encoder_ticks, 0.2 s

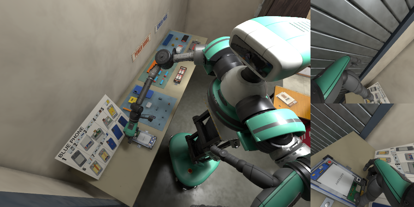R joints 74 29 -111 73 97 -19 -17, 526 -46 42, 3 5 -100, 57 82 6, 50, tips 13 -1 116, 15 85 116, 6 43 74, -10 41 65, -22 39 60. L joints 83 111 -23 132 96 -68 109, 333 320 686, 73 -55 -40, -62 -79 -3, 96, tips 15 12 123, 21 -106 124, 4 -106 125, -13 -107 122, -28 -104 102. Torso joints 429. Base. Camera 431 342 1000, -8 -55 -83, -98 17 -2
2891,2375,781,2878,3149,1834,1854,50,13,-1,116,15,85,116,6,43,74,-10,41,65,-22,39,60,2987,3308,1782,3552,3137,1272,3293,96,15,12,123,21,-106,124,4,-106,125,-13,-107,122,-28,-104,102,429,0,0,2048

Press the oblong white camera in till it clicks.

2902,2393,773,2904,3137,1831,1871,42,15,8,115,16,85,116,6,43,74,-10,41,65,-21,39,59,2987,3308,1781,3552,3136,1273,3293,96,15,12,123,21,-106,124,4,-106,125,-13,-107,122,-28,-104,102,429,0,0,2048
